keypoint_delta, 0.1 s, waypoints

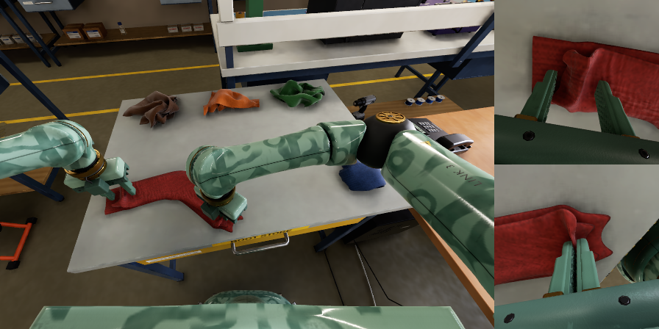R -58 474 181, 0 100 0, 81 0 -58, 3. L -350 471 241, 0 100 1, 96 0 28, 44. Base. Head 0 54. Camera 1297, 0 81 58, 100 0 0

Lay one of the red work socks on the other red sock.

R500499502470501519531500476 L499499500504501499495500496 B500500500 E499498
